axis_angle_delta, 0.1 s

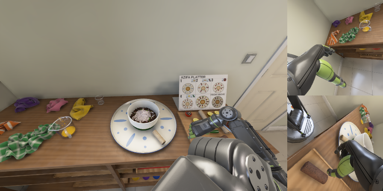R 126 -485 80, 17 -19 -97, 44 89 -9, 37, tips 15 11 124, 16 82 125, 6 44 74, -10 40 66, -21 39 60. L 289 440 469, 0 0 -100, -100 0 0, 96, tips 15 12 123, 21 -106 124, 4 -106 125, -13 -107 122, -28 -104 102. Base. Head -40 37. Camera 85 -55 615, 61 -51 -60, -64 -77 0

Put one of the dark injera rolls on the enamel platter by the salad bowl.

right position: -3.3 -3.1 -0.1; rotation: -0.53 -0.34 -0.78 5.0; thumb: 0.0 -0.1 0.0; index: 0.0 0.0 0.0; middle: 0.0 0.0 0.0; ring: 0.0 0.0 0.0; little: 0.0 0.0 0.0
left position: 0.0 0.0 0.0
base: 0.0 0.0 0.0
